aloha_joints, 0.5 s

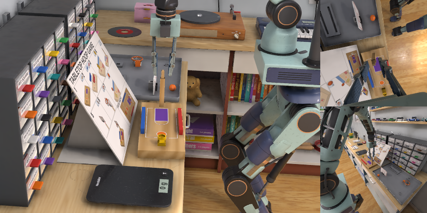R joints -8 29 31 100 -18 56 -48, 451 255 170, 1 0 -100, -100 -6 -1, 36. Torso joints 322. Base. Camera 394 1775 795, 4 -89 -45, -100 -6 4
[-0.135, 0.500, 0.535, 1.749, -0.308, 0.969, -0.837, 0.26, 0.322, 0.000, 0.000, 0.000]

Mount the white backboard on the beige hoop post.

[0.048, 0.418, 0.524, 1.811, -0.251, 0.974, -1.024, 0.23, 0.322, 0.000, 0.000, 0.000]
